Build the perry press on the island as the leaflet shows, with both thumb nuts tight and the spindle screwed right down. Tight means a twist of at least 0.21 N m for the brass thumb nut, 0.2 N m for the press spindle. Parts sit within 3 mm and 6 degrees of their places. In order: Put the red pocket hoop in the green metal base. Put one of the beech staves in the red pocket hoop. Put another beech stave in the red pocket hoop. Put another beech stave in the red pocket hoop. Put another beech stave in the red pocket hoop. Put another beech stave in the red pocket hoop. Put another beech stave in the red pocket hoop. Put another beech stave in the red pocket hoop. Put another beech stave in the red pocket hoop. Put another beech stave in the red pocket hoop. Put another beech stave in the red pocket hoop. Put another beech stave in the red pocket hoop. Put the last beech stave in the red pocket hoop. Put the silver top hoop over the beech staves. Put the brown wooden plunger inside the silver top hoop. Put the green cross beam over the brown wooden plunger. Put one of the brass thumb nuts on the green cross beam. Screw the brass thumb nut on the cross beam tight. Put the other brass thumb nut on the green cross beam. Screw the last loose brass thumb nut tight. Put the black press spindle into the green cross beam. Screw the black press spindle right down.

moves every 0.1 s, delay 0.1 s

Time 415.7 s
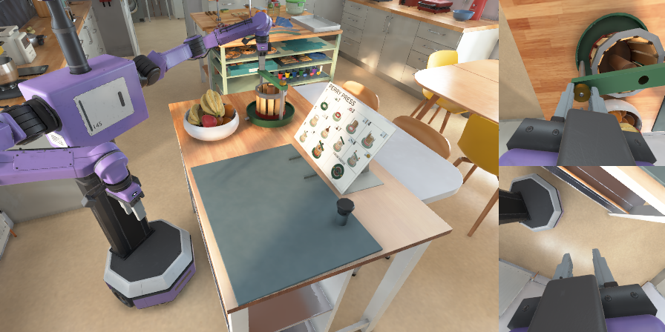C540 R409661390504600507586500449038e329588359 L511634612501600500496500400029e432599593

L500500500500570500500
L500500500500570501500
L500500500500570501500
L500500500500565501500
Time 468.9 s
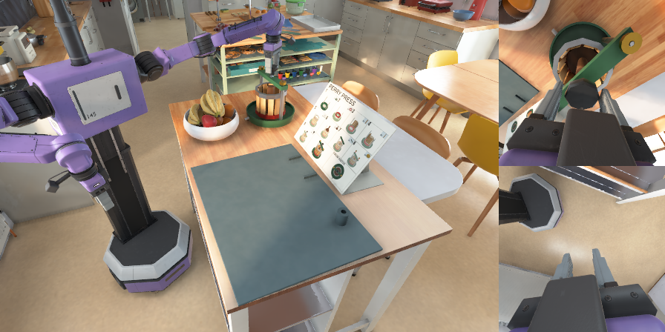C540 R382661400506600506575500434038e297588385 L523627588500600500543500590067e443597594

L500500500500432500500
L500500500500432500500
L500500500500432500500
L500500500500432500500
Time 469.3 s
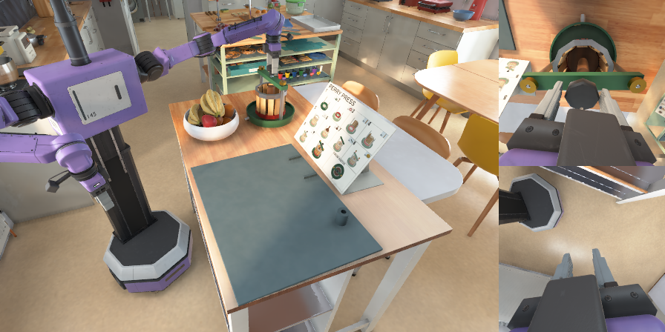C540 R382661400506600506575500434038e297588385 L523627588500600500466500594067e443597594

L499500500500432501500
L499500500500432501500
L500499500500432500500
L500499500500431500500
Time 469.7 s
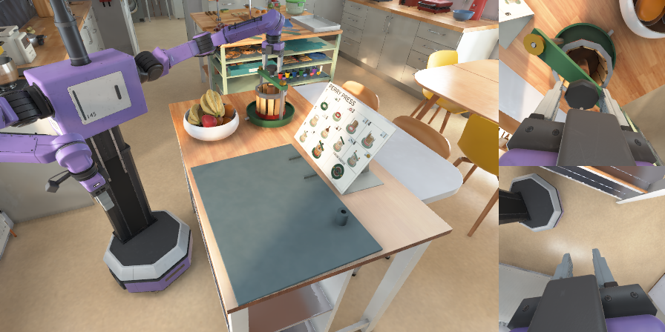C540 R382661400506600506575500434038e297588385 L523627588500600500409500542067e443596594

L500499500500431500500
L499500500500432500500
L500500500500432500500
L500500500500432500500e501502500
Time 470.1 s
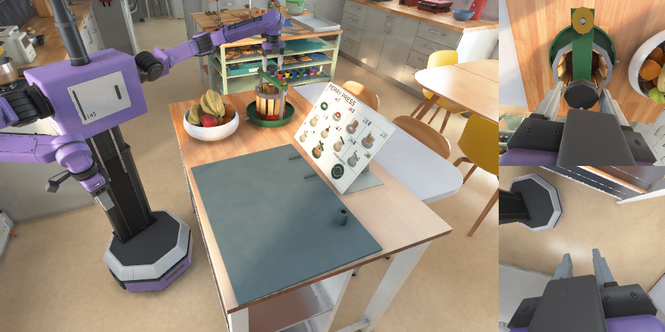C540 R382661400506600506575500434038e297588385 L523627588500600500407500464067e443596594

L500500500500432500500
L499500500500432501500
L499500500500432501500
L500499500500432500500
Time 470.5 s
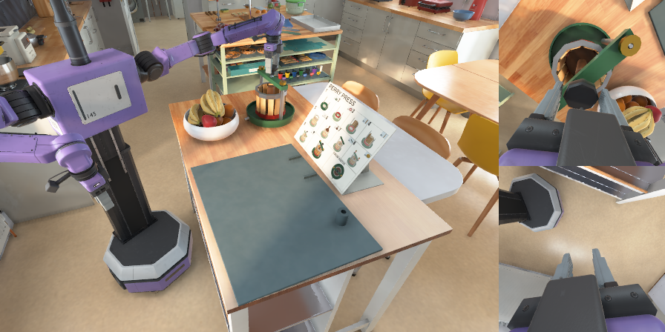C540 R382661400506600506575500434038e297588385 L523627588500600500469500405067e443596594

L500500500500432500500e499503500
L500500500500432500500
L499501501500431500500
L500500501500431500500
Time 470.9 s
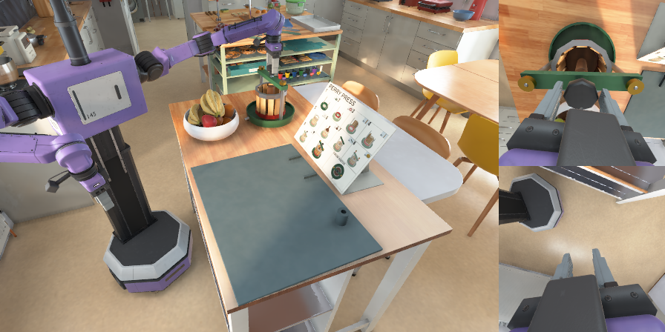C540 R382661400506600506575500434038e297588385 L523627588500600500537500407067e443596594

L500500500500432500500
L500499500500432500500
L499499500500433500500e500502500
L499499500500437500500
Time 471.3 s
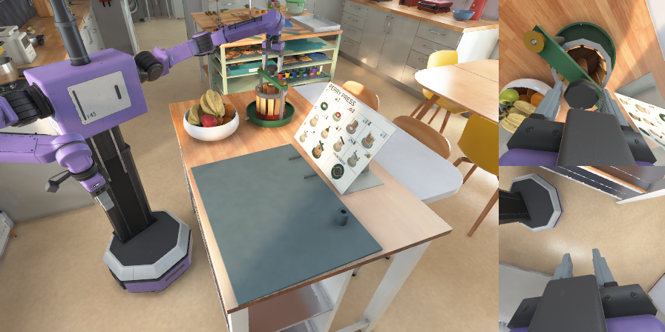C540 R382661400506600506575500434038e297588385 L523627588500600500596500471067e443595594

L499500500500445500500
L500500500500463500500
hold
hold
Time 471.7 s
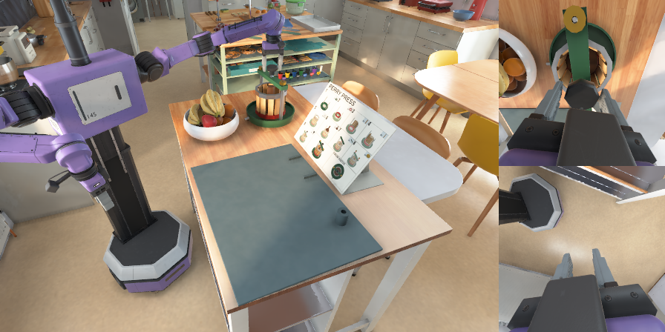C540 R382661400506600506575500434038e297589385 L523627588500600500598500519067e443596594

hold
hold
L500500500500500500460
L500500500500500500460
